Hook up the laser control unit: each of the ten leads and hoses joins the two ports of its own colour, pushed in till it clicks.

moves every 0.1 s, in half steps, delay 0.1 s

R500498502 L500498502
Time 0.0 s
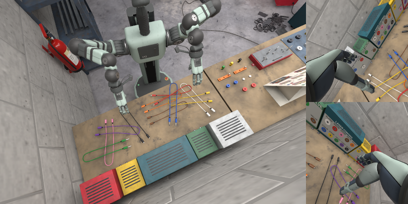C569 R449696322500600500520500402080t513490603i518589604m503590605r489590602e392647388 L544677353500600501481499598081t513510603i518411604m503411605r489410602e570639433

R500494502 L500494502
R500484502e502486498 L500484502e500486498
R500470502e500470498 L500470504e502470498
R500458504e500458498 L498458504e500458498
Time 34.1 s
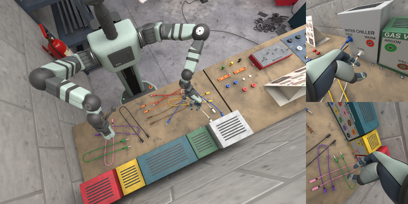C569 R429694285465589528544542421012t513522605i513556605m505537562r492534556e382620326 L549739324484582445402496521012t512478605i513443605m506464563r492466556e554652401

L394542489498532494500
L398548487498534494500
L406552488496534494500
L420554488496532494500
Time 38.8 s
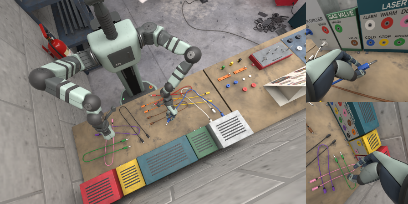C569 R429693285465589528544542421012t513522605i513556605m505537562r492534556e382620326 L513751312469581449410492542003t514471604i513448605m506463554r492465548e543664379

L507450456511450530500t502481492i503519492e469486463
L507476452509450534500t503479491i504521491
L507506454505448532500t503477489i505524489
L507526458503444528500t502483494i503518493m500500499
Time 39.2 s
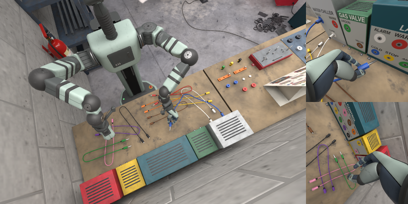C569 R429694285465589528544542421012t513522605i513556605m505537562r492534556e382620326 L515745301471577443406468505003t514471604i513448605m506463553r492464547e537664372

L505540466499446522500t502486495i503515494
L505546472498448518500t502489497i502512496
L504546480498456512500t502489496
L502542486498468508500t502488496
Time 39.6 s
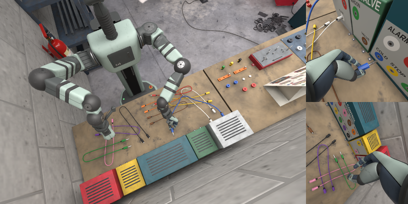C569 R429694285465589528544542421012t513522605i513556605m505537562r492534556e382620326 L517754294484573434416455471004t514472604i513448605m506463552r492464547e527672364

L502530492498482504500
L502518496498492502500
hold
hold
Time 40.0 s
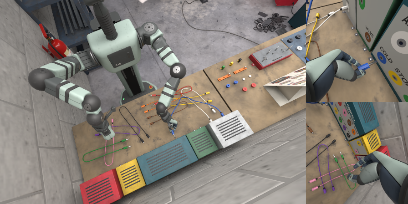C569 R429694285465589528544542421012t513522605i513556605m505537562r492534556e382620326 L517759293488572432420453464004t514472604i513448605m506463552r492464547e524676362

L500498502
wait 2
L504498498
L508496494
L508496492
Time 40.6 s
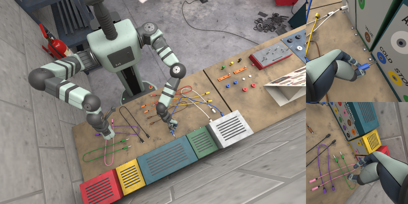C569 R429694285465589528544542421012t513522605i513556605m505537562r492534556e382620326 L518759292488572432419453464004t514472604i513448605m506463552r492464547e524676362

L506496490
L506498490
L504498492
L504498496
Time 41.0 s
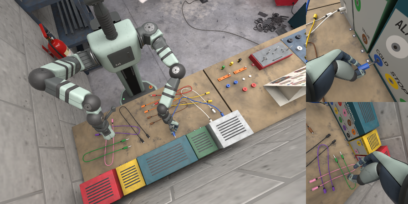C569 R429694285465589528544542421012t513522605i513556605m505537562r492534556e382620326 L520759289488572432419453464004t514472604i513448605m506463552r492464547e523676362

L502498496
L502498496
L500498496
L502498494
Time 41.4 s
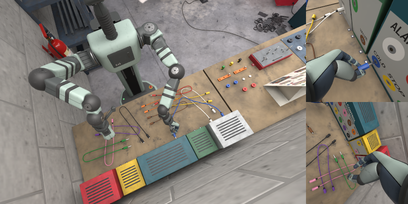C569 R429694285465589528544542421012t513522605i513556605m505537562r492534556e382620326 L520759288488572432419453464004t514472604i513448605m506463552r492464547e522676361

L504498490
L504498494
Lt503485495i503515495
Lt503483493i503518493
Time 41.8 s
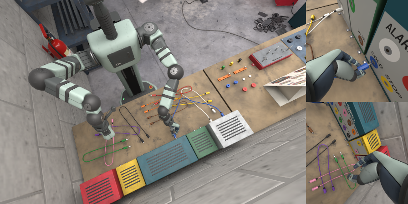C569 R429693285465589528544542421012t513522605i513556605m505537562r492534556e382620326 L521759287488572432419453464003t513471604i513448605m506463552r492464547e521677361

Lt504480492i504520491
L502498496t505476489i505525488m500500501
L504498492t506468482i507533481
L506496484t506467482
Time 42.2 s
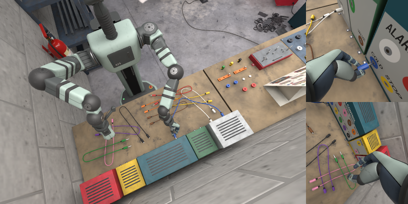C569 R429694285465589528544542421012t513522605i513556605m505537562r492534556e382620326 L521759286488572432419453464002t513471604i513449605m506463553r492464547e521677360

L509492478498498500500i507533480
L507492476
L509490474
L509490472
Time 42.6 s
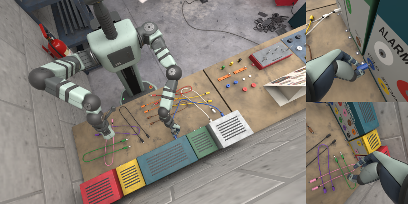C569 R429693285465589528544542421012t513522605i513556605m505537562r492534556e382620326 L522758284488573433420453463002t510470603i513448605m506463553r492464547e517677359

L507492474t508468482
hold
hold
hold
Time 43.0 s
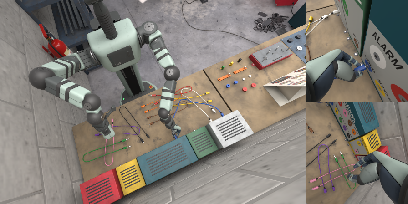C569 R429693285465589528544542421012t513522605i513556605m505537562r492534556e382620326 L523758282489573433420453463001t505469603i513448605m506463553r492464547e516678358

L502496492t510474487i506529485
L502498498t504489496i502512496
L500500498t500501500i500499500
L498500502
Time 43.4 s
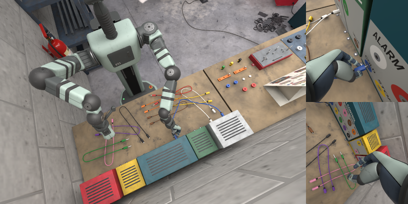C569 R429694285465589528544542421012t513522605i513556605m505537562r492534556e382620326 L523758282489573432420453463002t505470603i513447605m506463553r492464547e517677359

L496500514496502498500
L491502526t501500500i500500499
L489504534498502498500t500502500i500498500
L489502534498502498500t500503500i500497500
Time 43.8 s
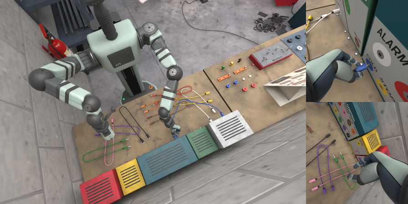C569 R429694284465589528544542421012t513522605i513556605m505537562r492534556e382620326 L521759285489571431419453465005t505471603i513445605m506463553r492464547e521677361

L493500522498502500500t501504500m500500501r500500501
Lt504505501i500499500m500501504r500501504
Lt505504501i500501500m500500505r500502506
Lt505502501m500500505r500502506
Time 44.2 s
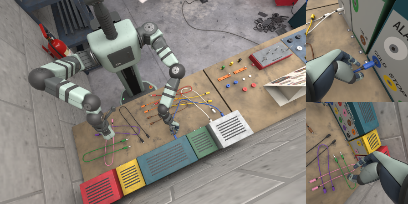C569 R429693285465589528544542421012t513522605i513556605m505537562r492534556e382620326 L520759288488571430418453466010t507476603i513443605m506463555r492465549e523676362

Lt504499501m499500506r500501506
L500498504t503496501i500504500
L502498504t502495500i500505500r500500502
Lt501495500i500505500
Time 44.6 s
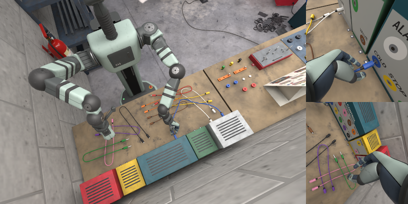C569 R429694285465589528544542421012t513522605i513556605m505537562r492534556e382620326 L520759289488571430418453466008t512475605i513445605m505463562r492466556e523676362

Lt500495500i500505500
L500498500t500496500i501505500
L500498500t500495500i501505500
Lt500500499i501506500
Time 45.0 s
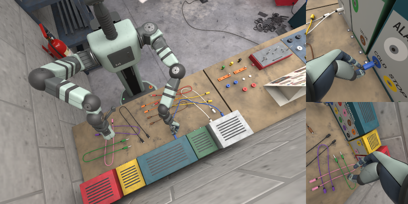C569 R429694285465589528544542421012t513522605i513556605m505537562r492534556e382620326 L521759288488571430418453466000t512470605i513451606m505463562r492466556e523676362

L502498500t500498499i500502499
L502498496t501490497i501510497m500500499r500500499
L500496494t502482494i503516493m500500497r500500497
L500494490t504476490i505523489
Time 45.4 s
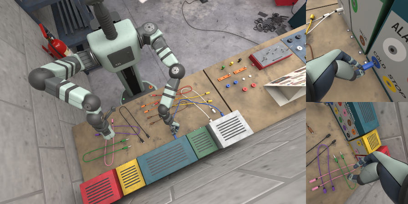C569 R429693285465589528544542421012t513522605i513556605m505537562r492534556e382620326 L521759288488571431418453466000t511469604i513453606m505463562r492466555e523676361

L502492484t504477490
L505488476m500500497r500500498
L507488472r500500498
L507486466r500500498
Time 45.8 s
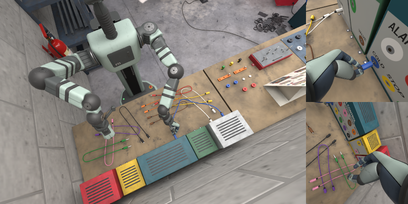C569 R429693285465589528544542421012t513522605i513556605m505537562r492534556e382620326 L521759287488572432418454465000t510467604i513452606m505463558r492466552e520677360

L507488468m501500497r500500498
L505488474
Lr500500498
Lm500500498r500499498
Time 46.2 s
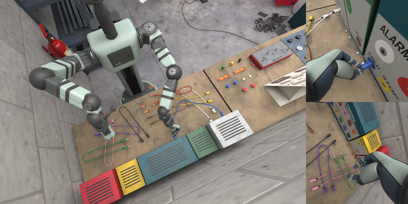C569 R429693285465589528544542421012t513522605i513556605m505537562r492534556e382620326 L521759285488573432419454465000t510466604i513451606m506463555r492466550e519677360

hold
R500500498500502500500 Lt505480491
R500502498500508496500 L504488482t504487494i503518492m500500501r500500501
R502508498500514490500 L504490484t503501499i501504497m500500503r500501505
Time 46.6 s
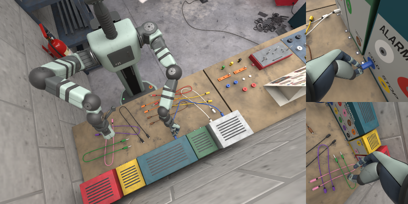C569 R429693285466590529542542420012t513522605i513556605m505537562r492534556e382620325 L521759285488572432419454465000t510466604i513451606m506463554r492465548e519677359

R504516498500526482500 L504492488496500498500t503511501i500494499m500501508r500501507
R506526498501538476500 L502494492498500498500t503513501i500493499r500501505
R512540498497550470500e457540479 L500496498t502513501i500494500r500500503
R520554502493556466500e459550475 L496500512t501507501i500497500
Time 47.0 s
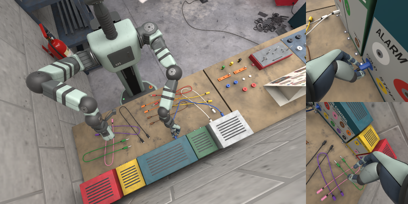C569 R432700284491594534526535410012t513522605i513556605m505537562r492534556e374626323 L521758283489572432418454465011t513477604i513443605m506464561r492467555e519676359

R528570507487558464500 L499490522500500500500t500502500
R536580507483558466500 L501474526500500500500t500499500i500501500
R540590507481558470500 L503456534500504500500e532474517
R542598505479558471500 L505440544502510498500e547464527
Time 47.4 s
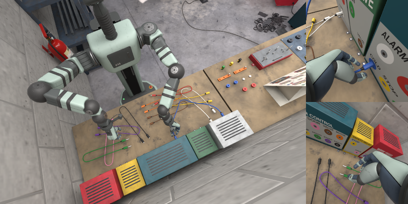C569 R440717284526594520492523403012t513522605i513556605m505537562r492534556e372636317 L521753288488572432418454466013t513479604i513442605m506464562r492466555e524673362

R544602505475556475500 L507424556502520494500
R542604505473556479500 L508414568502532490500
R540600505468554481500e635584475 L514414580502544486500
R536598507468552485500e652594496 L518422590502552484500
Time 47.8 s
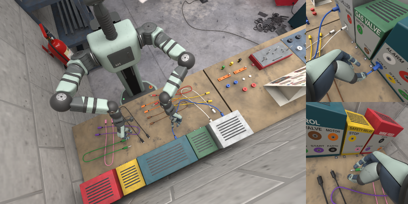C569 R449740283543589487455508411012t513522605i513556605m505537562r492534556e394651310 L523736302478574437409461485012t513478604i513443605m506464562r492466555e539660374

R532592509472548489500e665584524 L522430597500556484500
R526582507474540491500e651576544 L526436601500560484500
R518566502480530494500e611564545 L531442603498562482500
R510548502488518498500e569548538 L531450603494562482500
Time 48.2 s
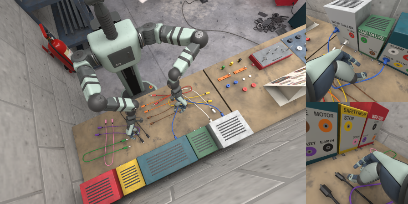C569 R456758284541582459432497427012t513522605i513556605m505537562r492534556e424667317 L528722324463578450407472526012t513478604i513443605m506464562r492466555e555654404

R502532502494510500500e539532525 L531458603492566482500
R498518500e520516514 L532462599490568482500
R496510500e508508506 L530468589488572484500
Re504500502 L526476575486572486500
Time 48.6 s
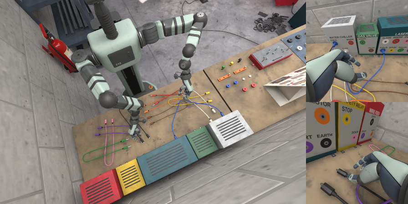C569 R456763284539580455429495430012t513522605i513556605m505537562r492534556e430672321 L535714345451580466430487570012t513478604i513443605m506464562r492466555e557665445

L523484555486564488500
L517488538486554490500
L507494522490540494500
L502498510494526496500
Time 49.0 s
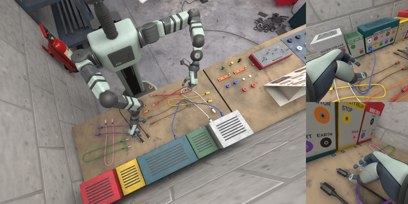C569 R456763284539581455429495430012t513522605i513556605m505537562r492534556e430671321 L538712355445581478462499593012t513478604i513443605m506464562r492466555e553671457

L498498504498514498500
hold
L498498502500500500500
hold
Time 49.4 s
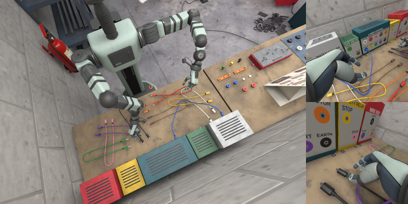C569 R456763284539581455429495430012t513522605i513556605m505537562r492534556e430671321 L539712355445581481468501595012t513478604i513443605m506464562r492466555e553671456

R498500500
R500504498
R502510496
R508518490
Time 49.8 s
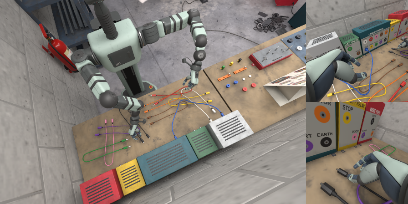C569 R457764283539581455429495430012t513522605i513556605m505537562r492534556e431672321 L539712355445581481468501595012t513478604i513443605m506464562r492466555e553671456

R512526484
R510526486
R508522490
R504518496 L496498502
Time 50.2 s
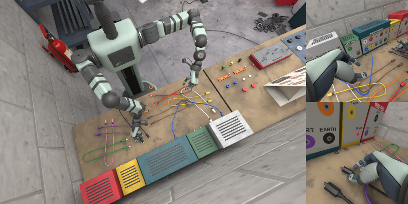C569 R460770280539581455429496430012t513522605i513556605m505537562r492534556e432678323 L539712355445581481468500595012t513478604i513443605m506464562r492466555e553671456

R500510498t500503500i500499500
R498508498t499506500i500495500
hold
R498508496500500500500t498505500i500495500
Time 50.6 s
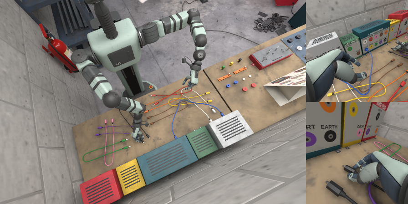C569 R460771280539580455429496430006t515526605i513553605m505537562r492534556e432679323 L539712356445581481468501595012t513478604i513443605m506464562r492466555e553671456

R498508496t497506499
R498500498t498506498i501494498
R498490500t499516494i503483494m500500498r500500498
R496476500t500525489i505474488m500500497
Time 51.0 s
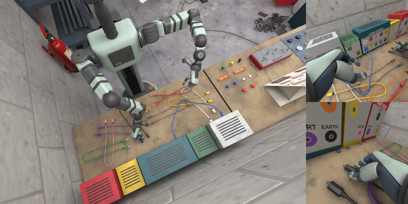C569 R461770279539580455429496430004t514528605i513552605m505537562r492534555e432678323 L539712355445581481468500595012t513478604i513443605m506464562r492466555e553671456

R496462502t501520492i504480492r500500497
R496464504t500511496i502488496m500500497
R498476504t501511496m500500497r500500498
R498488500t503511496r500500498
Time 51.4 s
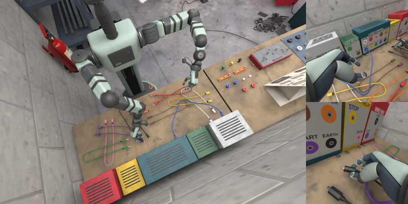C569 R460764280539580455429496430003t512528604i515551606m505537558r492534552e431673322 L539712355445581481468501595012t513478604i513443605m506464562r492466555e553671456

Rt504512496m500500497r500500498
hold
Rm500500498r500500498
Rm500500498r500500498
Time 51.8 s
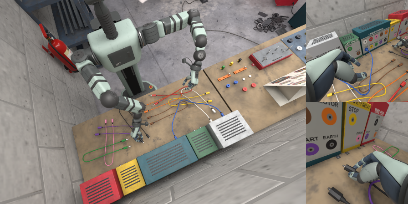C569 R460764279539580455429496430004t515528604i513551605m505537555r492534550e431672322 L539712355445581481468500595012t513478604i513443605m506464562r492466555e553671456

hold
R496492502m500500498r500501498
R492480500
R484464494502504496500
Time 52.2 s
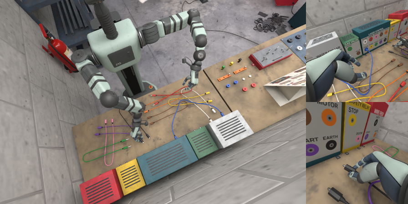C569 R460762279539580455429495430004t515528604i513551605m506537553r492535548e431670321 L539712355445581481468500595012t513478604i513443605m506464562r492466555e553671456

R472448487506510494500
R457436477508514492500m500501499r500501499
R441430469510518490500
R429434464512520488500
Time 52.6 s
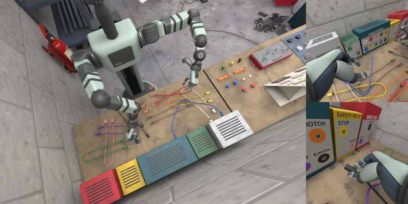C569 R451749274539581456422503437004t515528604i513551605m506538552r492536547e421658316 L539712355445581481468501595012t513478604i513443605m506464562r492466555e553671456

R419440458512522488500
R415450454510522488500
R411458450510520488500
R409466448508516490500
